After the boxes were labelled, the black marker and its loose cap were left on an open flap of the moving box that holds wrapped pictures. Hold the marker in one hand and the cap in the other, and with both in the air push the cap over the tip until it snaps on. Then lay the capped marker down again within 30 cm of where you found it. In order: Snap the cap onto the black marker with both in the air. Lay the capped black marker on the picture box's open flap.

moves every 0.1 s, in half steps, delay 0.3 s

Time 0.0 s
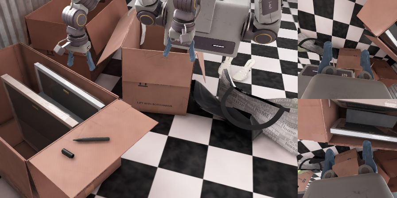C539 R445635463500600500404500528072e492546489 L530610444500600500404500528072e588548463

hold
B500500505
B500500519
B500500536
B500500552
B500500562
B500500567
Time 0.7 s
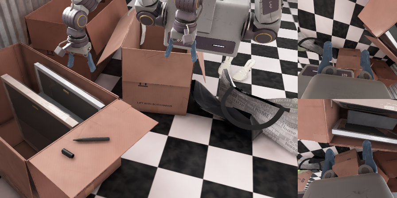C539 R446635461500600500404500527072e492546488 L531610444500600500404500526072e589548463

B500500564
B500500556
B500500542
B500500525
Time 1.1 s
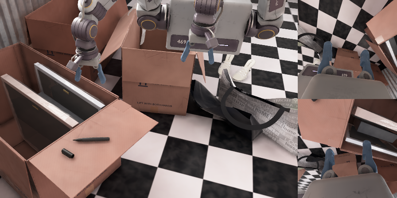C539 R457635441500600500400500510072e498546476 L544610439500600500400500510072e598548468

hold
hold
hold
hold
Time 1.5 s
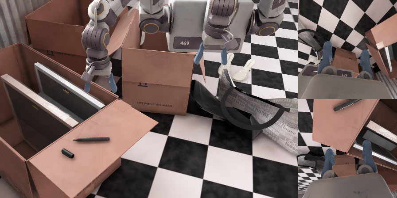C539 R468635428500600500400500497072e503546468 L555610438500600500400500496072e603548473

hold
R495506491497494500460
R486512478497488500460
R473524457492472499460
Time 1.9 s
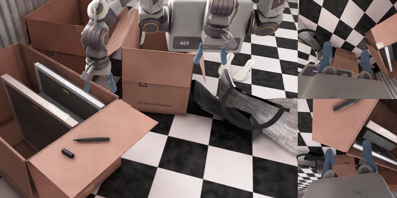C539 R467635429500600500400500497072e503546469 L554610438500600500400500497072e603548474

R461534436489458499460
R452542420485446497462
R446548409483438496500
R443552406482434494500
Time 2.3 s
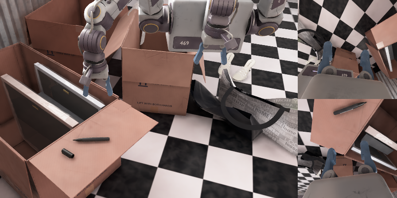C539 R465637424500600498401500488058e501548466 L554610438500600500400500497072e603548474

R443554404482432492500
R445556405482432489500
R447560408482432489500
R451568418484436487500
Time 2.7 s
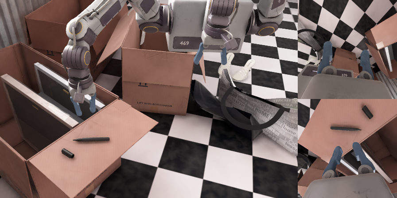C539 R457645410505599491411501455024e490558458 L554610438500600500400500497072e603548474

R457570432485442489500
R465562453489458494500
R472548474492476497500
R483530486
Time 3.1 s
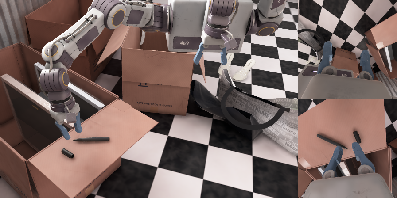C539 R450653397516598487430502428024e474577452 L554610438500600500400500497072e603548474

hold
hold
hold
hold
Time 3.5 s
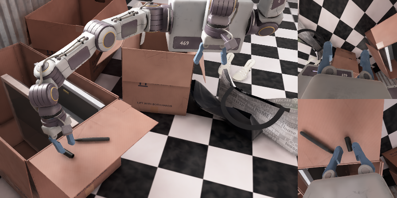C539 R445662391522597487445501416024e466597452 L554610438500600500400500497072e603548474

hold
R500504500
R500510500
R501522502500498500500
R501530502
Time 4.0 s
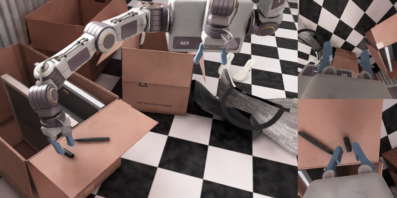C539 R445663390522597486445500416024e466599452 L554610438500600500400500497072e603548474

R501530502
R500522500
R500514500
hold
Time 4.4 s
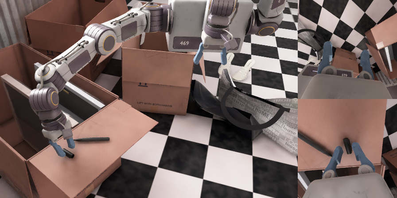C539 R445666390522597486446500416024e466600452 L554610438500600500400500497072e603548474

hold
hold
R500500500500500500476
hold
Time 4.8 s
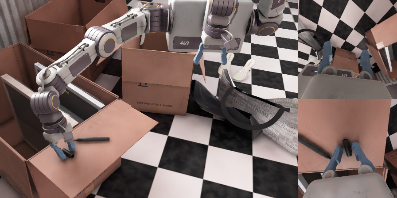C539 R445668390522597486446500416024e466603452 L554610438500600500400500497072e603548474

hold
hold
hold
hold
hold
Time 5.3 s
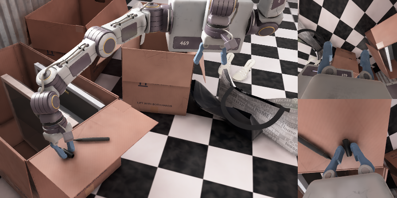C539 R445668390522597486446500416016e466603452 L554610438500600500400500497072e603548474

hold
hold
hold
R500488500 L501508489497502500460
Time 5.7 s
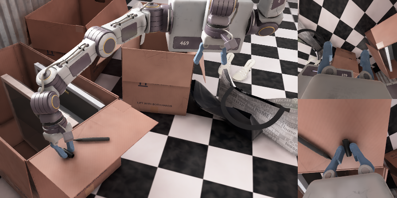C539 R445668390522597486446500416013e466603452 L554610438500600500400500497072e603548474

R502472499 L503518476497508500460
R513444497500498500500 L507536449492516499460
R529424494500494500500 L510552426487526500460
R562426492500482500500 L512566403483534502460
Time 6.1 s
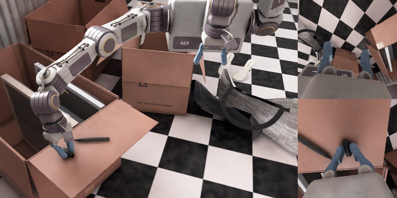C539 R445668390522597486446500416013e466602452 L554611437500600499400500497072e603548473

R593440489502470499500 L515574392480538504467
R619462488502460499500 L516578386477540504500
R631478487502454499500 L516580383475540505500
R636486486502452499500 L514580385477542507500
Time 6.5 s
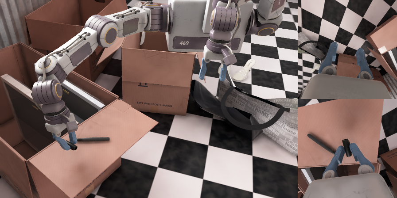C539 R450657389522597487450499413013e468593452 L555619425499600493401500512043e602551469

R634490485502452499500 L513580383478542508500
R636490483502452499500 L513580383477542510500
R637492485499450498500 L513580383478542511500
R637492485499450498500 L513582386478542511500
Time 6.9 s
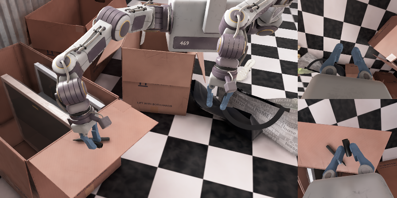C539 R471653387524597493473500404013e478585447 L558632407494598483406500534023e601558461

R634492485499452498500 L514584390479540513500
R627492486502456499500 L512586400482538513500
R616492487502460499500 L510586410484534512500
R592494490502472499500 L508572433487524509500
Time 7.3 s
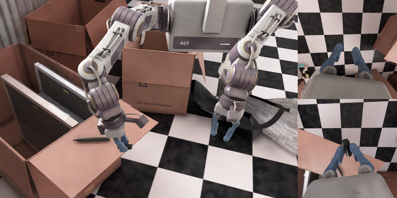C539 R493651384526597500500500400013e489583443 L560645388483595475416500555023e601570452

R563496493500482500500 L505554456
R536498496 L502532477
hold
hold
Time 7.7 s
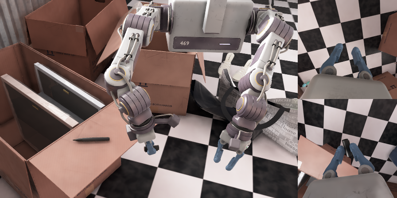C539 R511650382525597506521500402013e497586441 L561658374473592472427500569023e601588446

hold
hold
hold
B500500497
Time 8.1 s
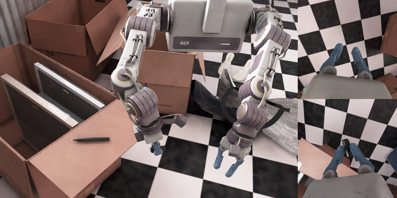C539 R514650382525597506523500403013e499587440 L561661373472591471428500569023e600593445

B500500488
B500500476
B500500463
B500500451
B500500441
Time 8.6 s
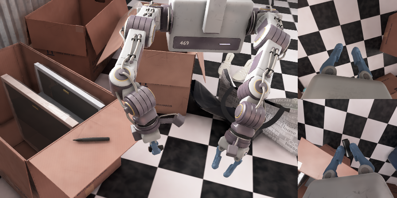C539 R512650383525597506521500402013e498587441 L559661372471591471429500571023e600593444

B500500433
B500500427
B500500423
B500500421
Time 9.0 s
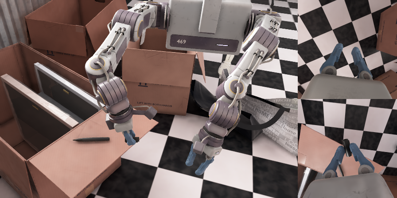C539 R492650392526597502506500400013e488587450 L537661375467591476441500581023e590593440

B500500421
B500500424
B500500429
B500500436
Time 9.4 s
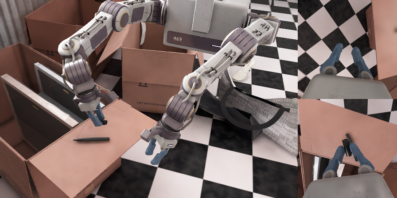C539 R466650411526597496484500401013e476587468 L506661384463591484460500592023e572593436

B500500445
B500500455
B500500466
B500500479
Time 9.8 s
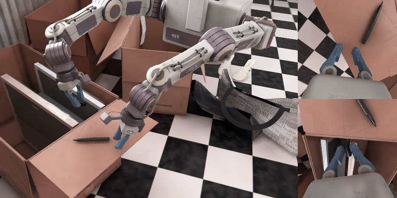C539 R447650432524597491464500407013e468587487 L481661398460591491480500598023e555593435

hold
hold
B500500500
L498506501
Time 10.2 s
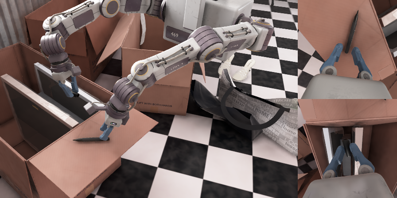C539 R440650442523597489456500410013e465587497 L471661405460591495488500599023e547593436

L494512505500502500500
L491526508
L491536505500504500500
L493536504
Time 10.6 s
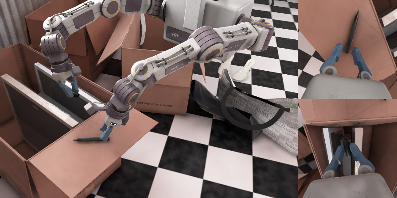C539 R440650442523597489456500410013e465587497 L471661405460591495488500599023e547593436

L497528503
L498518501
hold
hold
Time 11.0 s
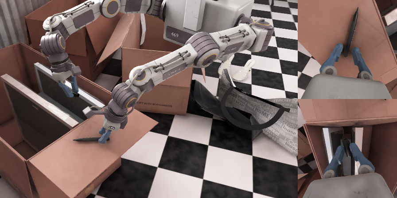C539 R440650443523597489456500410013e465587497 L469667406460591496490500600023e545598437

hold
L500500500500500500477
hold
hold
hold
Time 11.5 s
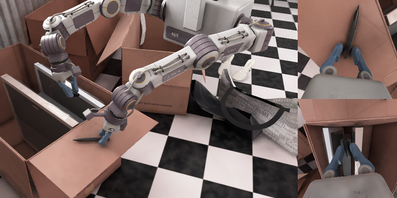C539 R440650443523597489456500410013e465587498 L469668406459591496490500600023e545600438

hold
hold
hold
hold
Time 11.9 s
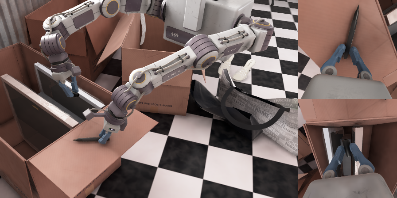C539 R440650443523597489456500410013e465587498 L469668406460591496490500600011e545600438

hold
hold
L500486500
R502500499 L501470502500502500500
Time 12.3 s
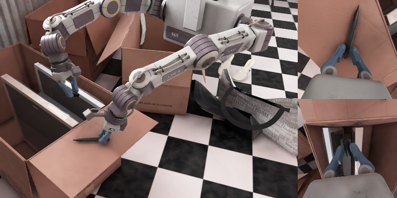C539 R440650443523597489456500410013e465587498 L469668406460591496490500600010e545600438

R509500495 L508444506500516500500
R521500490 L519424513500532500500
R544500481 L543422529500550500500
R566500470 L565430545502560499500
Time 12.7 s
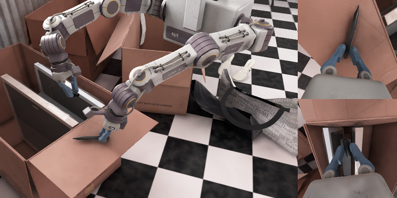C539 R440650443523597489456500410013e465587498 L469666407459591496491500600010e545599438

R584500462 L581448557502564499500
R587500463 L586464560502562499500
R572500470 L571476552503550500500
R550500478 L552486539503534500500
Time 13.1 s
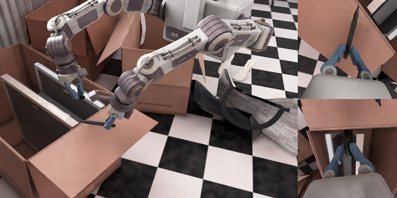C539 R445650440523597489456500410013e469584495 L474655410459591504512501599010e551584434

R526498488499500498500 L530492522
L513496510502508499500
hold
L501500502
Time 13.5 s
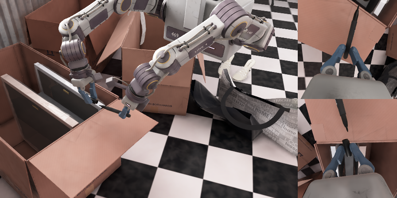C539 R458650434523597489456500410013e477580490 L487650419462591517542501591010e559571432

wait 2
R503500497 L496500501
R506500498 L493500504
R509500495 L490500503
R512500495 L490500506
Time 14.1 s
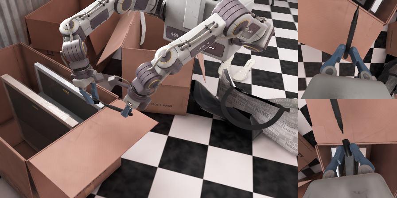C539 R459650434524596488456500410013e477580490 L488650420463591518544500590010e560570432

R513500494 L488500508
R515498493 L487498506
R515498493 L485498507
R515500493 L484500506
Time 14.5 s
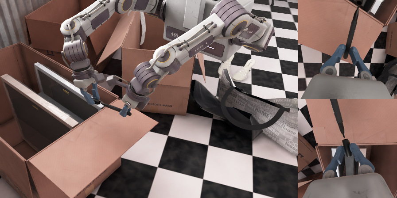C539 R460650433524596488456500410013e478580490 L487650420463591518544500590010e559571433

R513500494 L485500507
R513500494 L487500506
R512500495 L490500506
R510500494 L490500506
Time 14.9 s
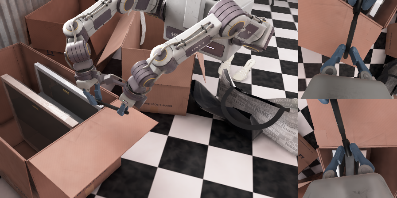C539 R463650432524596488456500410013e479579489 L485649421463591518544500590010e558572434

R515500493 L487500506
R516500491 L484500509
hold
R515500493
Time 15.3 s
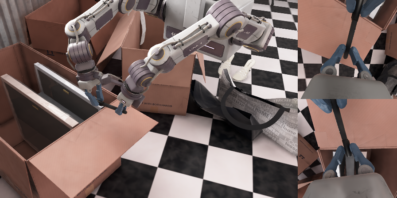C539 R464650432523597489456500410013e480579489 L483650422464592518543500590010e557572434

hold
hold
hold
R500500500 L500500500500500500528
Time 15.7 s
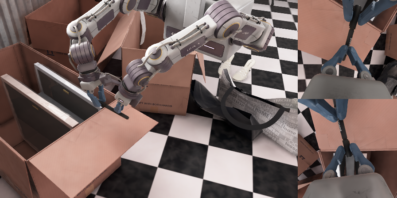C539 R466650430523597489456500410013e481579488 L481650423464591518544500590000e556573435

hold
hold
hold
hold
hold
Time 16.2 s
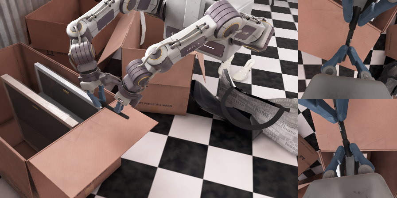C539 R466650430524596488456500410013e481579488 L481650423463591518544500590001e556573435

hold
hold
hold
hold
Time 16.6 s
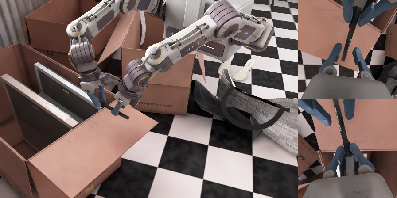C539 R466650430524596488456500410013e481579488 L481650423463591518544500590028e556573435

hold
L502502499501500502500
L504506499502500506500
L509514495505500512500
L515520493508502519500
L515522490508502519500
L515518493509502516500
L509512495506500510500
